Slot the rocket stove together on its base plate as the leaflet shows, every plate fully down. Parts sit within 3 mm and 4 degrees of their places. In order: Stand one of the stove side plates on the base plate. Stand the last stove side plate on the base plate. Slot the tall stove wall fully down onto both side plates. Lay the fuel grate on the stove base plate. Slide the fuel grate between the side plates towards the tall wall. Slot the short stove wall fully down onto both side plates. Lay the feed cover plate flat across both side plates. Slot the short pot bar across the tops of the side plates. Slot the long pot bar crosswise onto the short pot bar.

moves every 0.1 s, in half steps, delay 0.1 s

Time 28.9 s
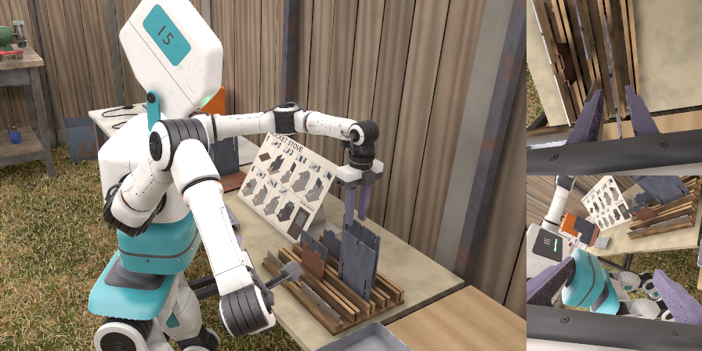C526 R496658457502542591541583461128e466589452 L569696564501600501585498552036e521639621

L500548500
L500532500
L500516500
hold
hold
hold
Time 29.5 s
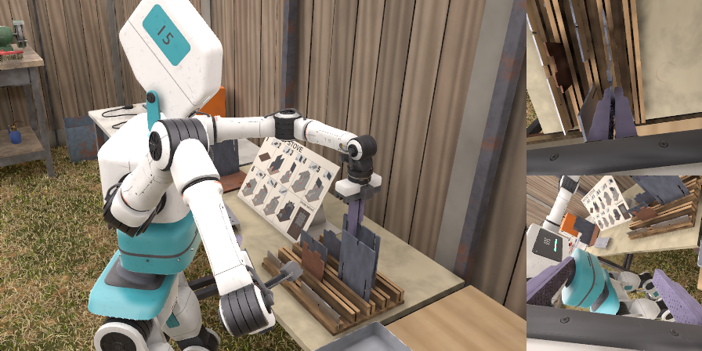C526 R496658457502542591541583461128e466589452 L569703564502600502585498552004e522643622

hold
L500484500
L500460500
L500430500
L496412500499498497500
L486410516499490497500
L474424536498482499500
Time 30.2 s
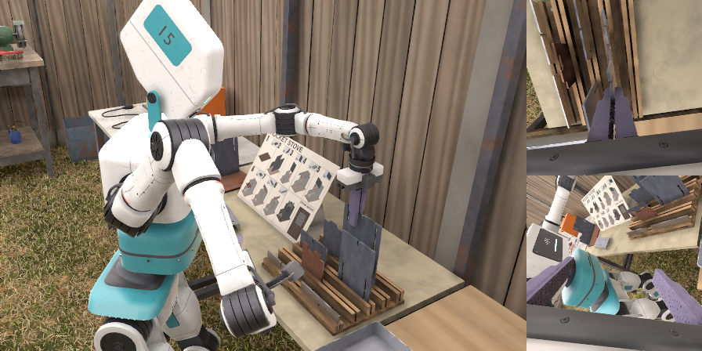C526 R496658457502542591541583461128e465589452 L568690564501600501584498553004e521635623

L457446562500480500500e482468571
L443462579500484500500e471472595
L437472587500488500500e464482600
L436478589500490500500e453478599
L436482589501490503500e447480592
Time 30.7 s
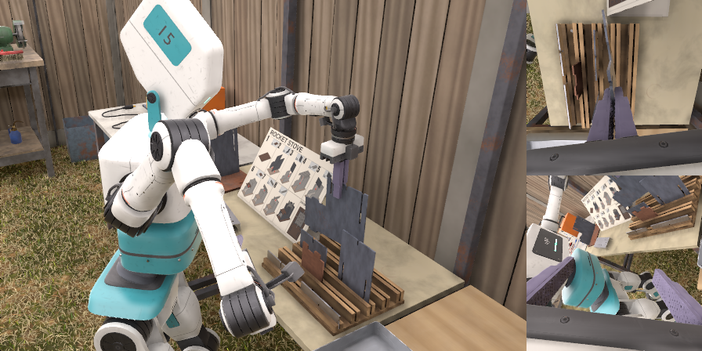C526 R496658457502542591541583461128e466589452 L555680584502600501575498566004e512629647

L434484588501490503500e446498585
L432486587501490503500e441506583
L434488588500488500500e434508579
L434490588500486500500e429514575
L433490586502486501500e425516569
